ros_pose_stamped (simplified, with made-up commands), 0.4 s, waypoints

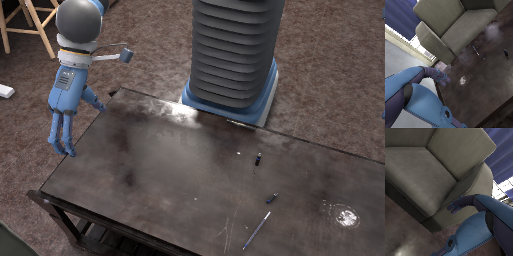R 864 -129 251, 0 2 -100, 100 0 0, 116, tips 15 -26 139, 24 108 142, 6 109 142, -9 31 71. L 499 512 254, 0 0 -100, -100 2 0, 116, tips 15 26 139, 24 -108 142, 6 -108 142, -9 -31 71. Camera 1203 262 807, -59 -23 -77, -37 93 0
right_pose: {position: {x: 0.8637, y: -0.1293, z: 0.2509}, orientation: {x: -0.707, y: -0.707, z: -0.006, w: 0.007}}
right_gripper: {position: 0.1162}
right_thumb: {thumb_x: 0.0151, thumb_y: -0.0258, thumb_z: 0.1391}
right_index: {index_x: 0.0239, index_y: 0.1079, index_z: 0.1423}
right_middle: {middle_x: 0.0061, middle_y: 0.1086, middle_z: 0.1421}
right_ring: {ring_x: -0.0085, ring_y: 0.0312, ring_z: 0.0707}
left_pose: {position: {x: 0.4989, y: 0.5117, z: 0.2538}, orientation: {x: 0.700, y: -0.714, z: -0.001, w: 0.002}}
left_gripper: {position: 0.1162}
left_thumb: {thumb_x: 0.0150, thumb_y: 0.0255, thumb_z: 0.1391}
left_index: {index_x: 0.0239, index_y: -0.1082, index_z: 0.1422}
left_middle: {middle_x: 0.0060, middle_y: -0.1085, middle_z: 0.1421}
left_ring: {ring_x: -0.0085, ring_y: -0.0312, ring_z: 0.0707}

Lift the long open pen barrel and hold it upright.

right_pose: {position: {x: 0.8445, y: -0.0821, z: 0.2235}, orientation: {x: -0.700, y: -0.689, z: -0.139, w: 0.127}}
right_gripper: {position: 0.0893}
right_thumb: {thumb_x: 0.0150, thumb_y: -0.0102, thumb_z: 0.1430}
right_index: {index_x: 0.0239, index_y: 0.0913, index_z: 0.1423}
right_middle: {middle_x: 0.0060, middle_y: 0.0910, middle_z: 0.1421}
right_ring: {ring_x: -0.0089, ring_y: 0.0313, ring_z: 0.0713}
left_pose: {position: {x: 0.4998, y: 0.4785, z: 0.2356}, orientation: {x: 0.591, y: -0.806, z: -0.030, w: 0.016}}
left_gripper: {position: 0.0892}
left_thumb: {thumb_x: 0.0151, thumb_y: 0.0101, thumb_z: 0.1425}
left_index: {index_x: 0.0239, index_y: -0.0916, index_z: 0.1422}
left_middle: {middle_x: 0.0059, middle_y: -0.0909, middle_z: 0.1420}
left_ring: {ring_x: -0.0089, ring_y: -0.0314, ring_z: 0.0713}
